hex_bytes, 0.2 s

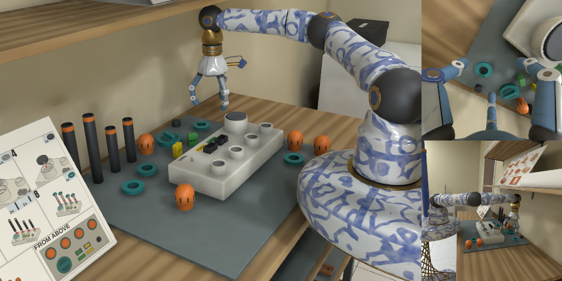R 0 498 1277, 1 100 1, -47 1 -88, 91, tips 0 -54 147, 46 27 147, -46 27 146. Base. Camera 1433, -1 45 89, 100 2 0

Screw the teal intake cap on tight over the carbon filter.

6859FC88C8008008005AA800800800800800800800800800800800800
